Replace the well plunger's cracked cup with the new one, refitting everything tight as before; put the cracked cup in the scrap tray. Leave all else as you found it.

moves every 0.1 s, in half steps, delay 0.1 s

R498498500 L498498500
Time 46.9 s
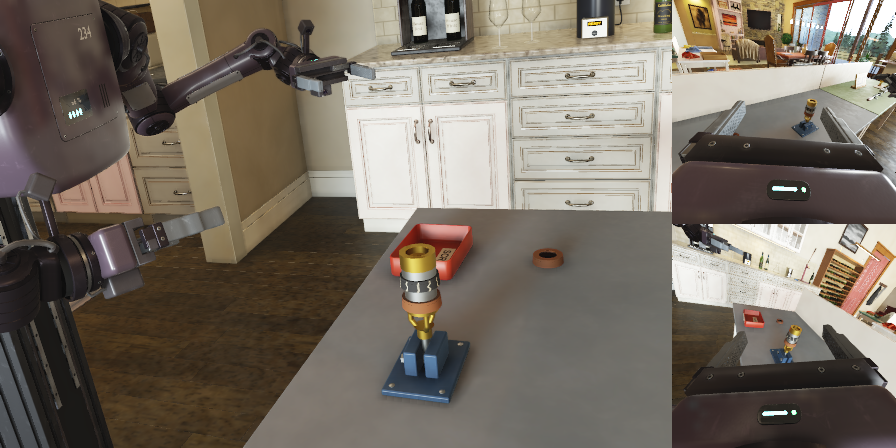C521 R448562433572507569566462435110e366488371 L497548571553507415415500447110e386557612

B504500494
B514501479
B525501461
B533500449
B536500446
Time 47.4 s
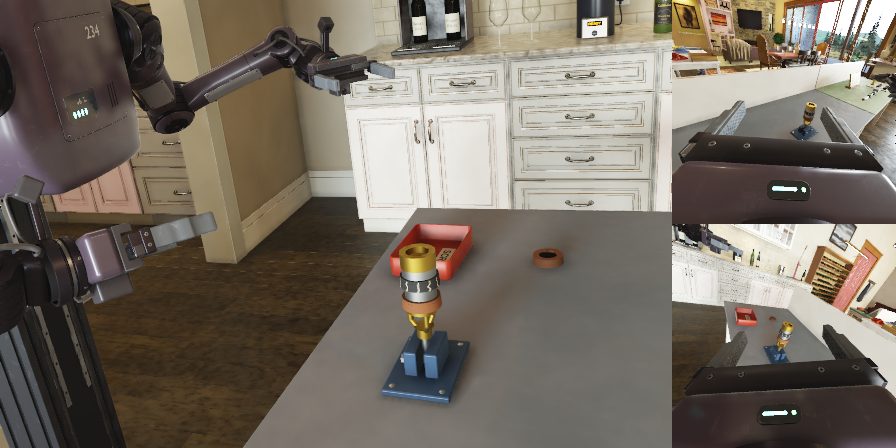C521 R450561424579507561558461429110e361488371 L512548556544507410410500456110e408557608

B532501452
B522501466
B510500484
hold
hold
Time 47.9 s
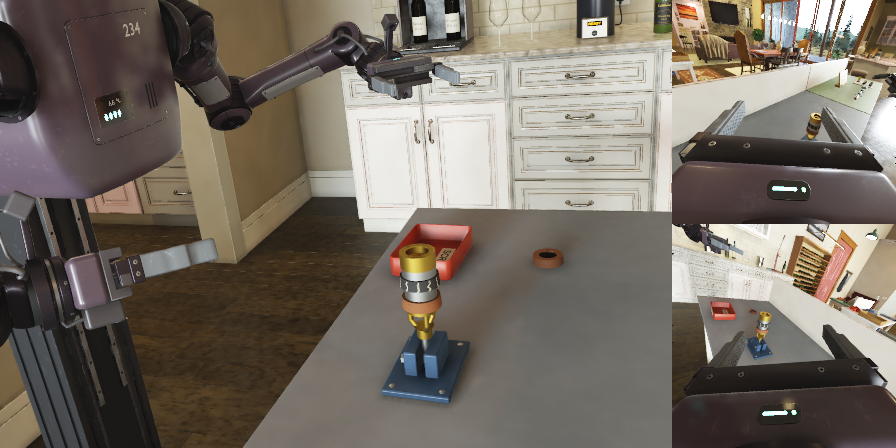C521 R452561413585507552551462423110e358488370 L528548538534507406406500466110e428557601

hold
hold
hold
hold
hold
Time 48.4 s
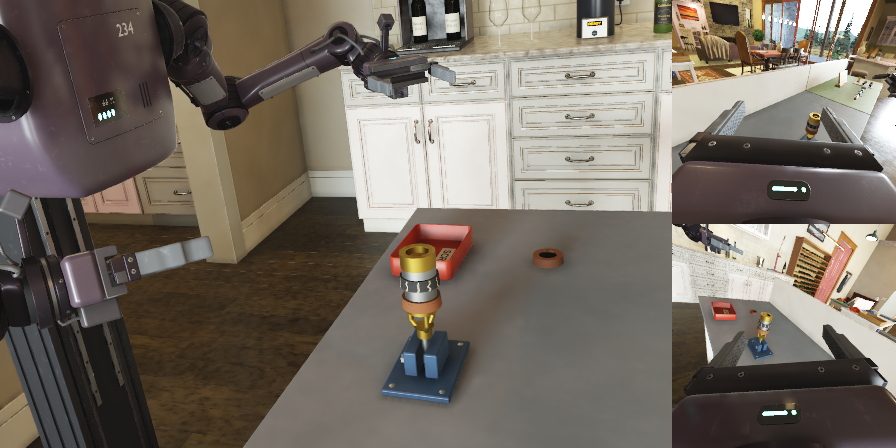C521 R452562413585507552551462423110e358488370 L529548538534507406406500466110e429557602

hold
hold
hold
Le509512490
Le515528479
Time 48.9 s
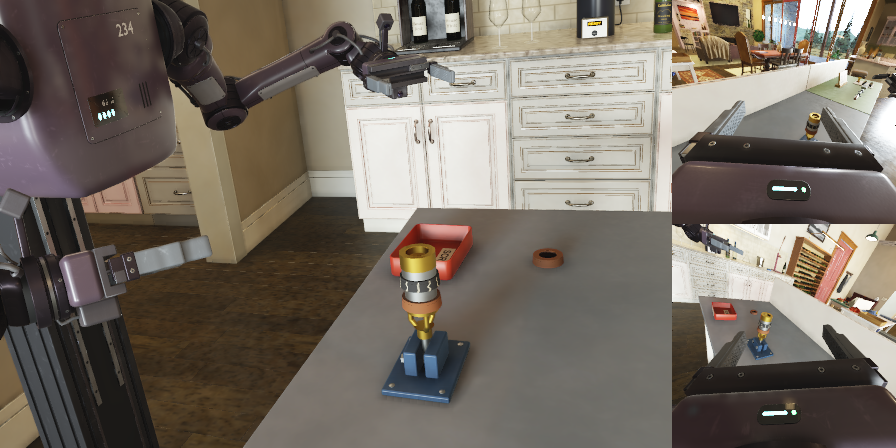C521 R452561413585507552551462423110e358488370 L528548538534507406406500466110e429558601

Le520532473
Le522532469
R500500502500500502462 L496500496502502498468e519522477
R510506509500500506500 L495506484508506496500e514494505
R523514519497500514500 L490514467518512495500e512468527
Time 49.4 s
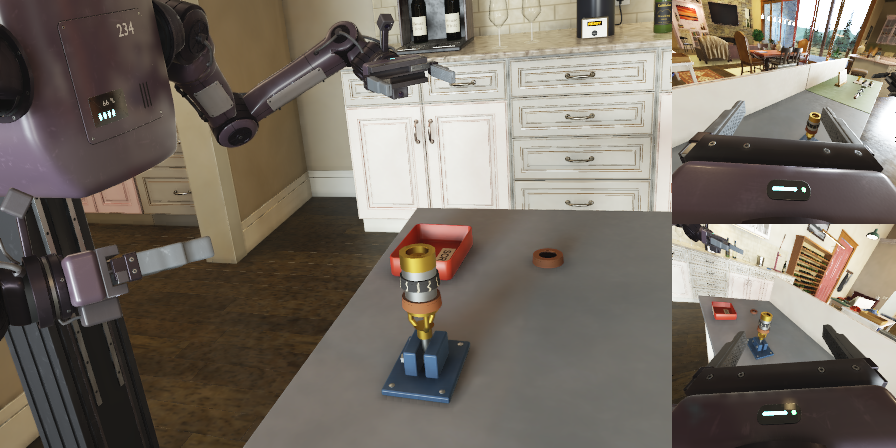C521 R452562413585508552551462423110e358488370 L528548537533508406406501467110e433564595

R542524535496500526500 L485522445531520490500
R555534545496500536500 L482530427539528486500
R561538550496500540500 L481534419543530486500
R561538550494500540500 L481534421543530486500
R550532541494500534500 L482528435537526488500
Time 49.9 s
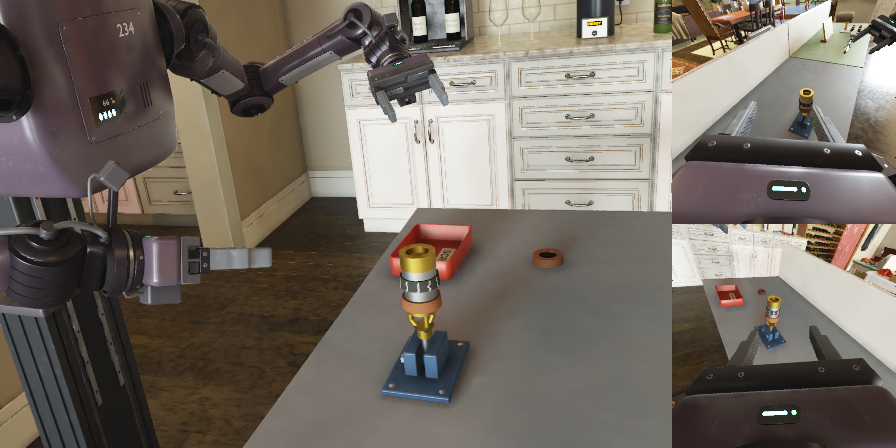C521 R469572426577537552561478424072e358500367 L524557517511541409402520497078e447547604

R538524530496500528500 L485522447531520490500
R532520528496500526500e514658507 L485520451527520490500
R531518526497500524500e537640512 L486518459525518491500e552432499
R525516523497500520500e549602511 L490516467520514493500e547464487
R521516521497500516500 L494514472518512493500
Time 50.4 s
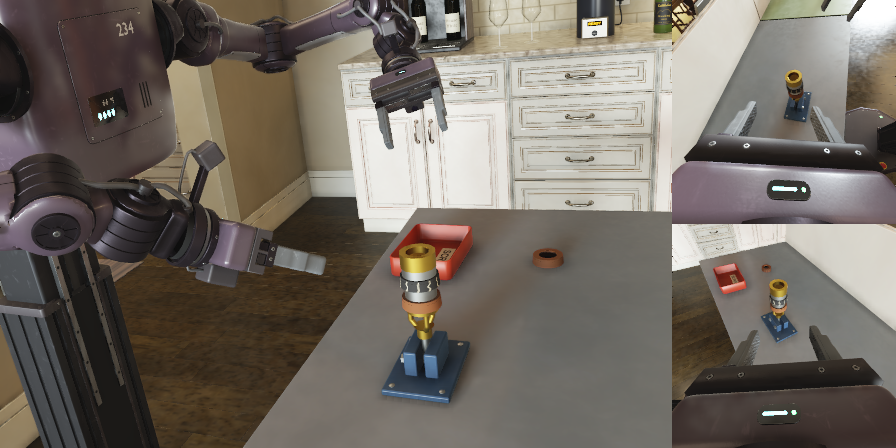C521 R479577434567555550565490424072e363536368 L521563504500562422406526520078e462530604

R517514521497498514500 L492512473518512493500
R517512519497498514500 L490512471518512495500
R517512517497500514500 L490514467518514493500
R515510515497500512500 L488516457523516491500
R511508513499500510500 L487520449529520490500e570500430
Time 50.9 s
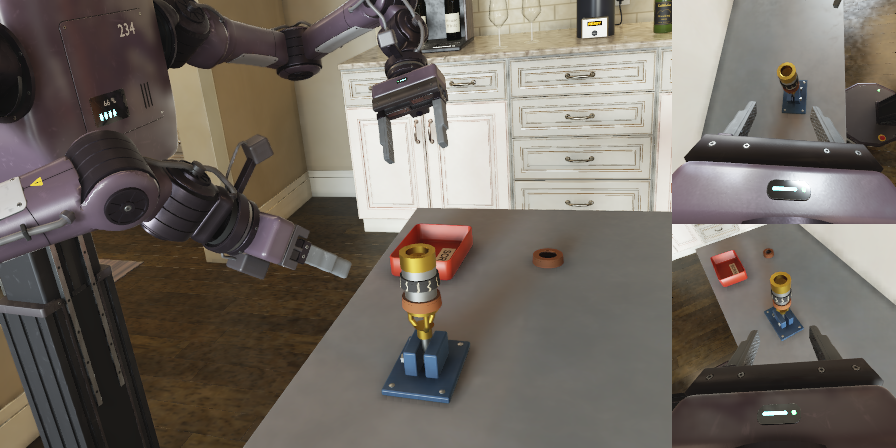C521 R485581439559564549566497425072e378548371 L519568495495576435411526537078e475537592

R509506511499500510500 L487520445531522490500e572464434
L487520447533522490500e570442432
L487522447533524488500e567432424
R496500500 L485522445535524488500e561424411
L486526437541528486500e561412377
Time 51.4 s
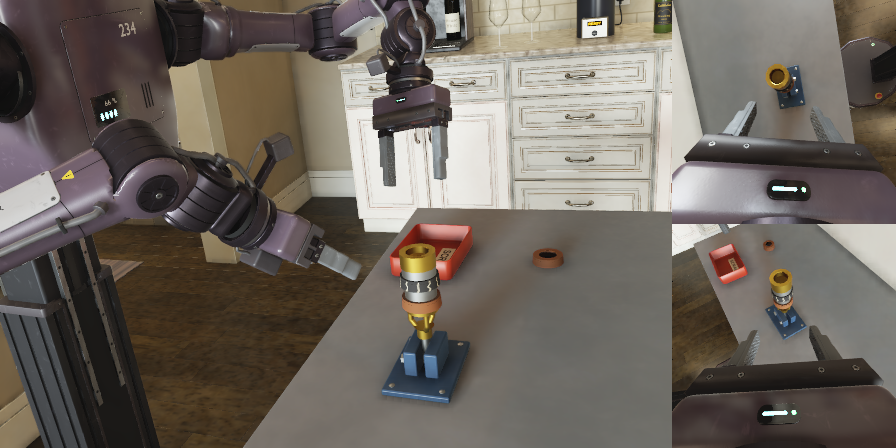C521 R486582440556567549566500425072e383550372 L516575480492593463425519563078e494521572

Re504504502 L486530429545532485500e549406347
L490536435545530485500e527418339
L493538451539526486500e506442356
L493536476523516491500e497470412
L496532496e496486464
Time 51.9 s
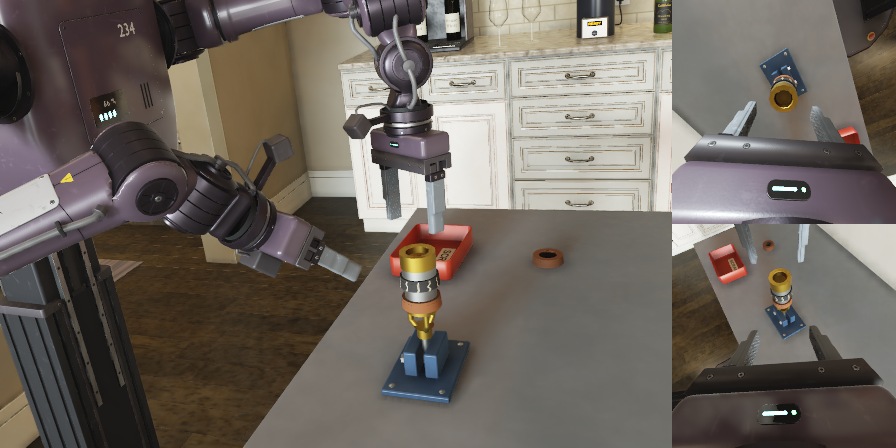C521 R486582439556567549566500425072e382550372 L514585464499600500445500583078e500503536

L498518506500500498500e499496490
Le500502496
L498500502
hold
hold
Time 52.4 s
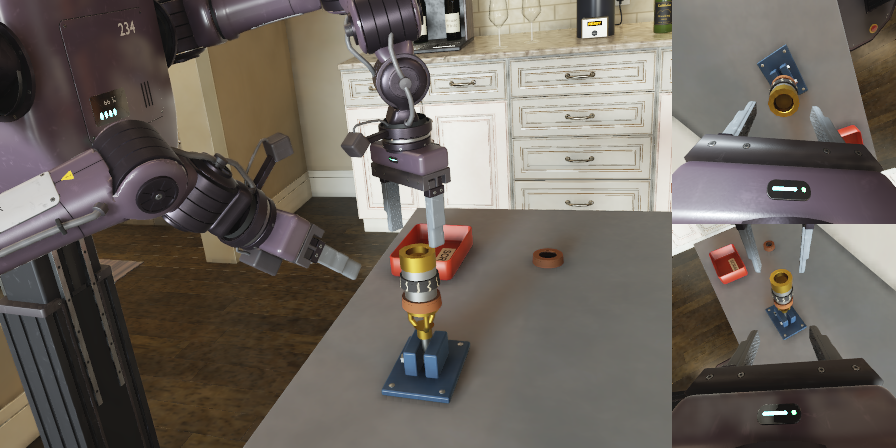C521 R486582440556567549566500425072e382550372 L514587465500600500445500583078e500502535

R498498502
R498496504 L496498504
L496496504
hold
hold
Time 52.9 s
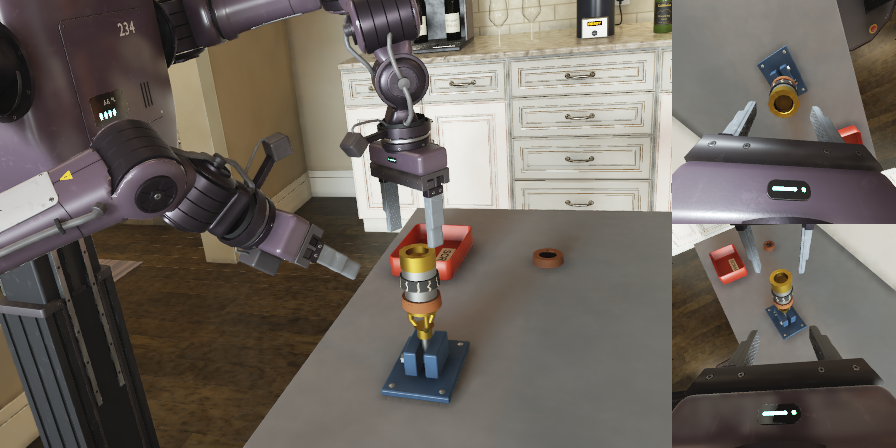C521 R486582440556567549566500425072e382550372 L514587465500600500445500583078e500502535

hold
L500508504500512500488e498492496
L500516504500524500500e496482492
L500526504498524500500e497484490
L500536504498520500500e497490488
L502534504500512500500
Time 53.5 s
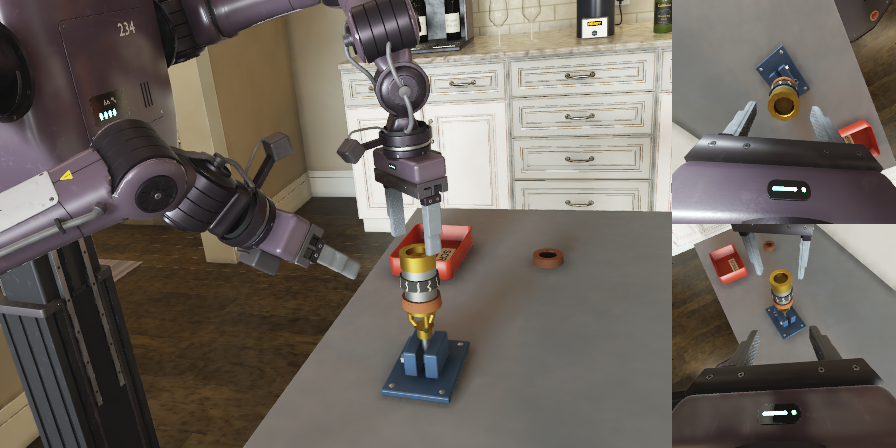C521 R486582440556567549566500425072e382550372 L514591465500600500456500590075e499499534

R498498502 L500524502
L498514502
hold
hold
L498498504500500500472
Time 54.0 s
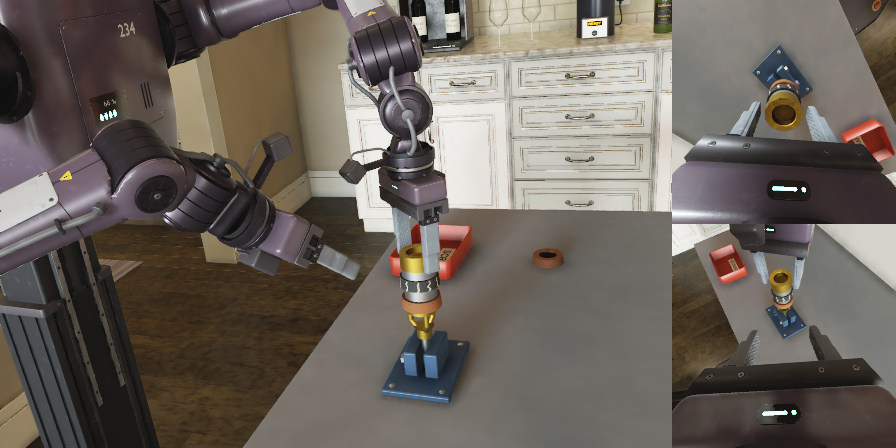C521 R486582440556567549566500425072e382550372 L514597465500600500461500592066e499500533

hold
hold
hold
hold
hold
hold
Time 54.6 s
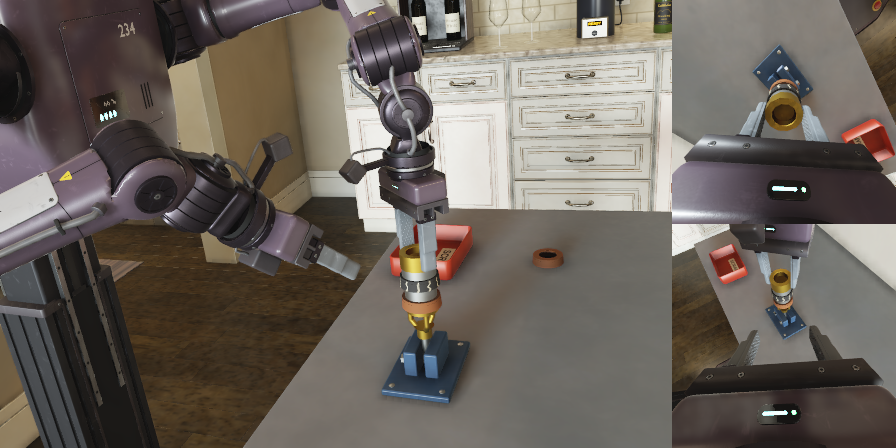C521 R486582440556567549566500425072e382550372 L514597465500600500461500592050e499500533

hold
L498498504500484500500
L498498502500464500500
L500498502500434500500e500502496
L500498502500406500500
L500498502500396500500e500504498
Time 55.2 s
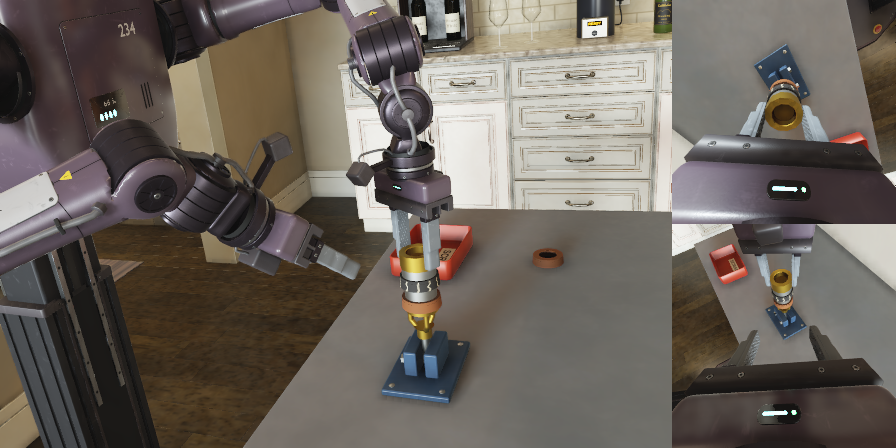C521 R486582440556567549566500425072e382550372 L514597465500600500430500571050e499501533

L500498502500394500500e500502498
L502498502500394500500e500502498
L502498504500394500500e500502498
L502498504500394500500e498496492
L502498504500394500500
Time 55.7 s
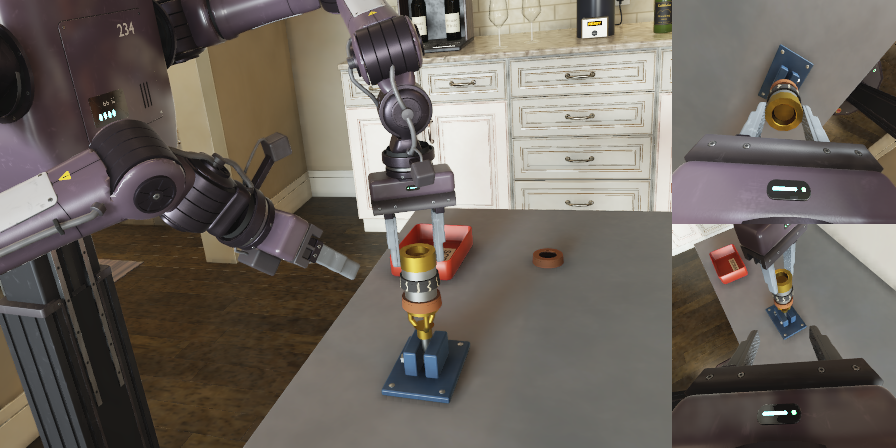C521 R486582440556567549566500425072e382550372 L514597465500600500401500488050e499501533

L502498504500394500500e500502498
L502498504500394500500e498496494
L502498504500394500500e498494494
L504498506500396500500
L502498506500396500500e500500498
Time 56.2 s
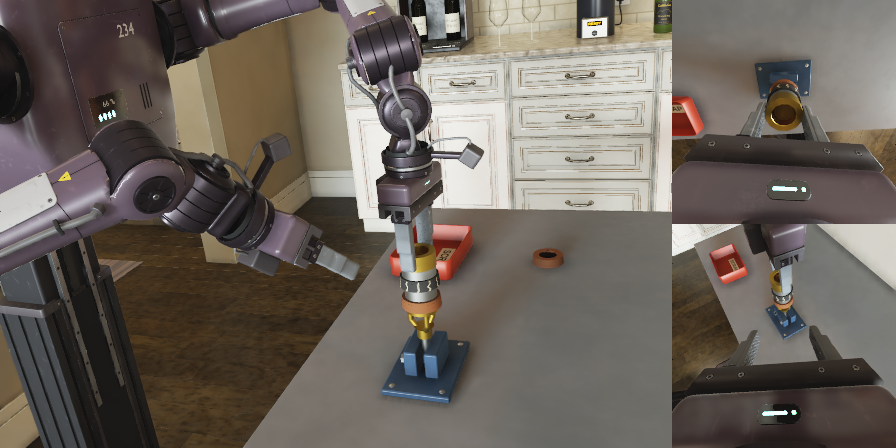C521 R486582440556567549566500425072e382550372 L514597465500600500468500405050e499501533

L502498506500394500500e498496494
L502498506500394500500e498496494
L502498506500394500500
L502498508500394500500e500500498
L502498508500394500500e500500498
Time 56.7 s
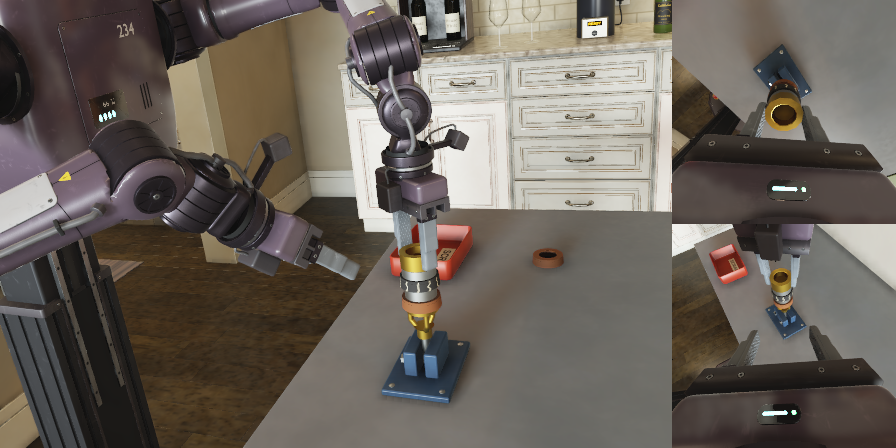C521 R486582440556567549566500425072e382550372 L514597465500600500563500423050e499501533

L500498508500394500500e500500500
L500498508500394500500e500502498
L500498508500394500500e500500498
L500498508500394500500e500504498
L498498506500394500500e500500500
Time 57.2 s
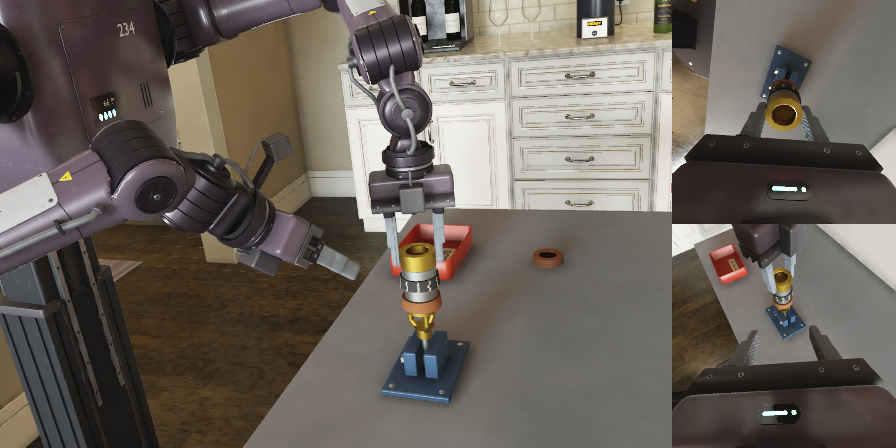C521 R486582440556567549566500425072e382550372 L514596465500600500599500513050e499501533

L498498506500394500500e500502498
L498498506500394500500e500500498
L498498506500396500500e500504498
L498498506500408500500
L498498506500424500500
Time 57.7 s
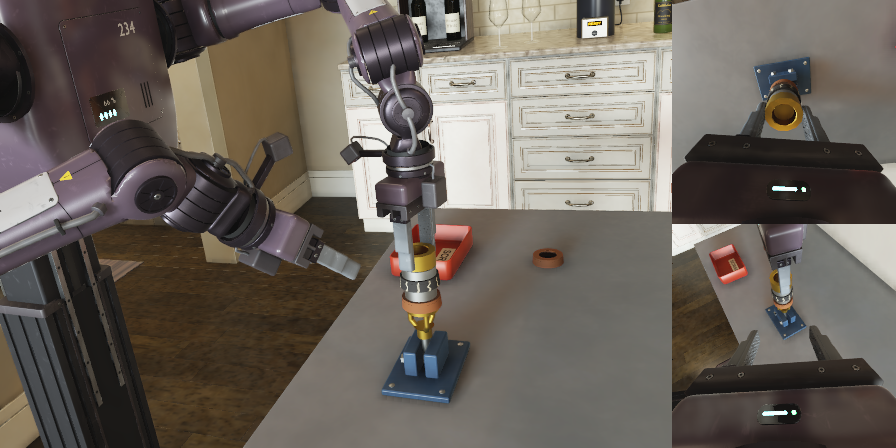C521 R486582440556567549566500425072e382550372 L514596465500600500542500591050e500502533

L498498506500456500500
L498498504500484500500
hold
hold
L498498504500502500511
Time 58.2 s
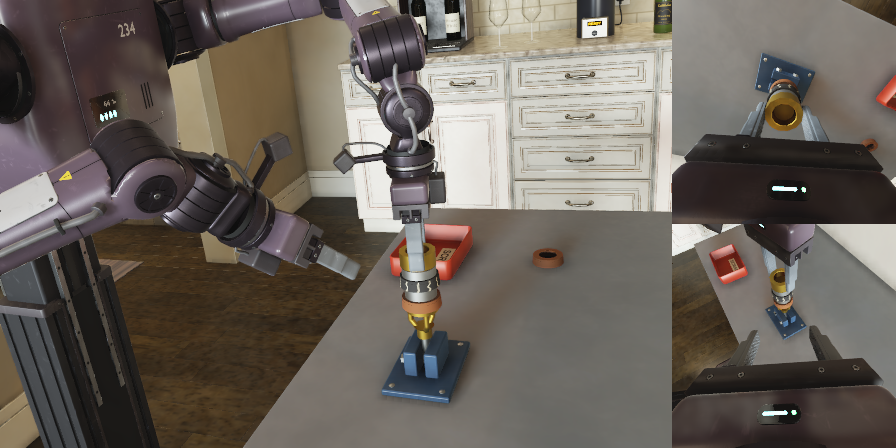C521 R486582440556567549566500425072e382550372 L514596465500600500515500599050e500504534

L498498504500504500500
hold
hold
hold
L498498504500506500500
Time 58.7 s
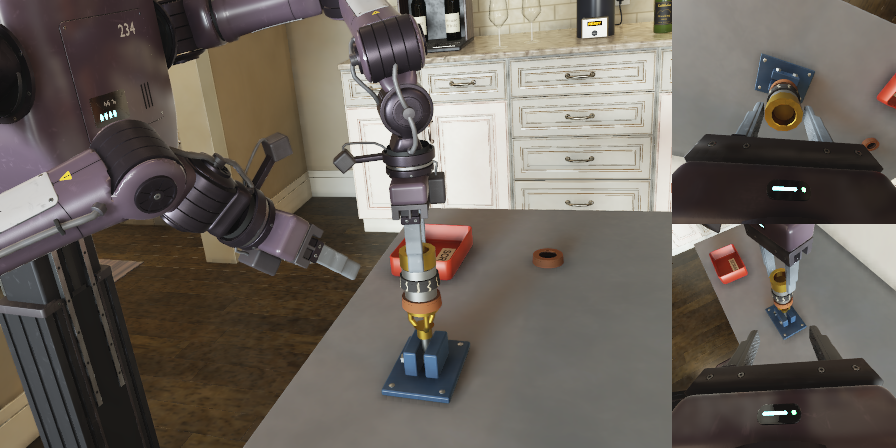C521 R486582440556567549566500425072e382550372 L514596465500600500517500599061e500504534

L500500504500532500500e498488496
L500500502498562500500
L498500500498586500500
L498502502500602500500e495478486
L498500502500608500500
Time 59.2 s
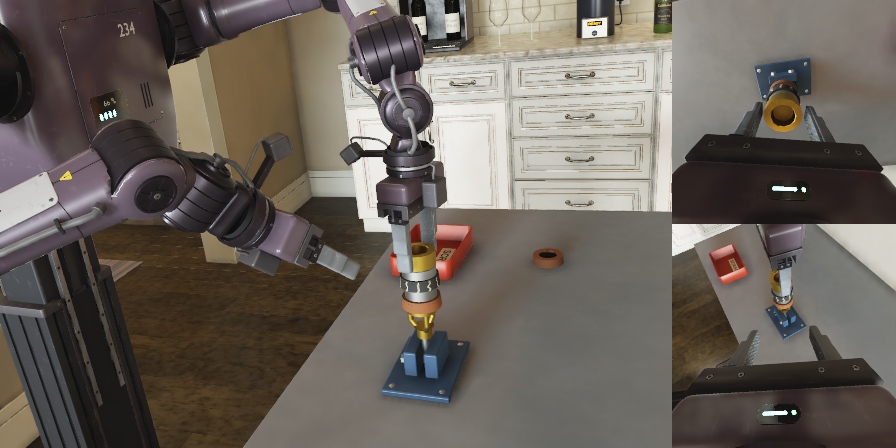C521 R486582440556567549566500425072e382550372 L514597465499600500565501576061e499501533

L498500502500608500500
L500502504500608498500e493476486
L500500502500608500500
L498500502500608500500e489472481
L500500502498608500500
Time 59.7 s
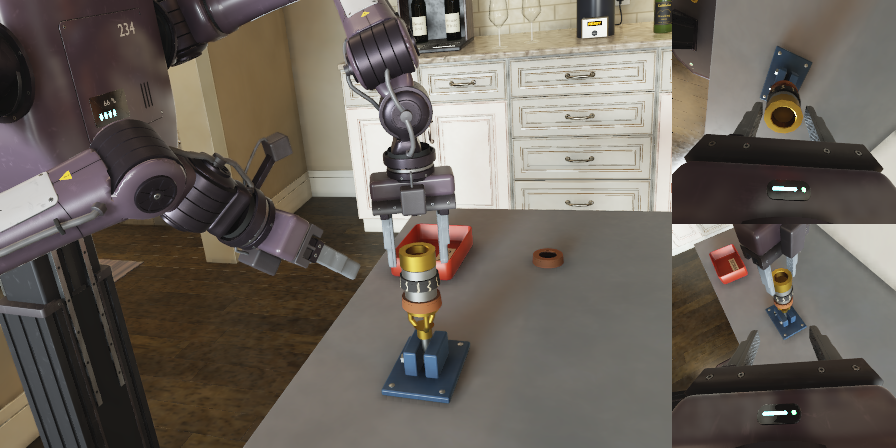C521 R486582440556567549566500425072e382550372 L514597465500600501596500472061e497492529

L498498502500608500500e496492492
L498498504500608500500e500502496
L500500504500608500500e500502498
L500498502500608500500e500502498
L498498502500608500500e500502496
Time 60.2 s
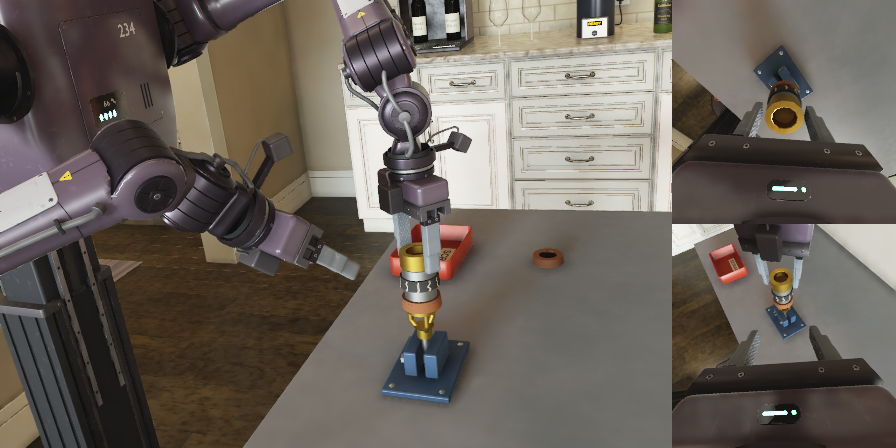C521 R486582440556567549566500425072e382550372 L515597465500600501525501403061e496490528

L498498502500608500500e500502496
L498498502498608500500e500502498
L498500502498608500500e502506500
L500500504500608500500e500502496
L500498504500608500500e500502496
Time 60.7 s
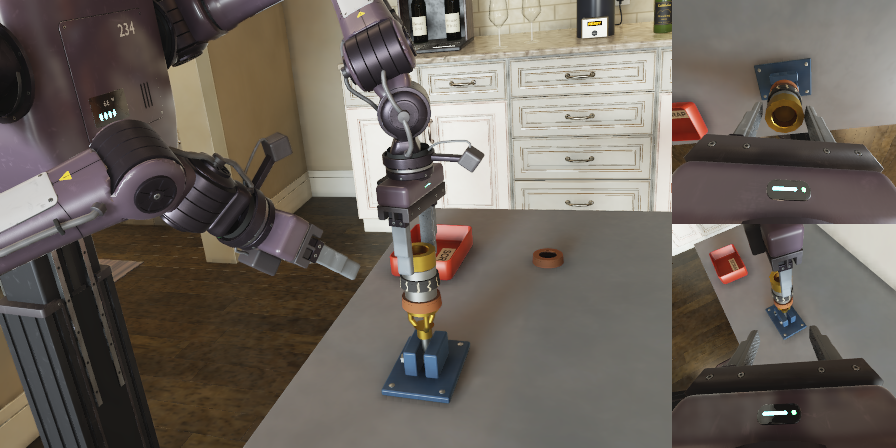C521 R486582440556567549566500425072e382550372 L514597465500600500429500430061e496490528

L498498502500608500500e498498496
L498500502500608500500e500504496
L498498502500608500500e502508500
L498498504500608500500
L500498504498608500500e500500496
